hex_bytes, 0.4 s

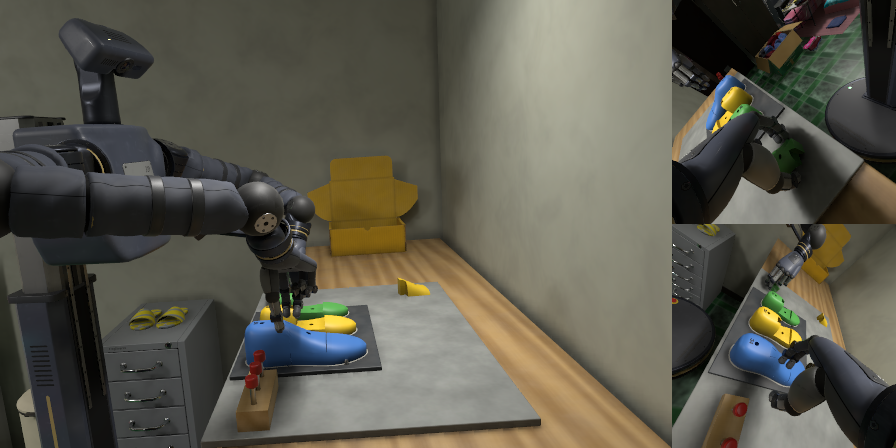R -101 283 764, 2 100 0, 22 0 98, 45, tips 15 19 124, 24 79 125, 6 78 125, -10 40 65, -22 39 59. L -150 373 1160, 0 100 0, 32 0 95, 55, tips 15 -12 125, 24 -82 126, 6 -82 126, -10 -40 66, -22 -39 59. Camera 402, -1 17 98, 100 6 0

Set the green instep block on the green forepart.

8223C87F4806828C6BA0D7FD7AB8188017EC80B8007F980B7FD7FE82A8097FF81B8018018008008007FFC2A8007F97F68018338028008237F8800800800800800800
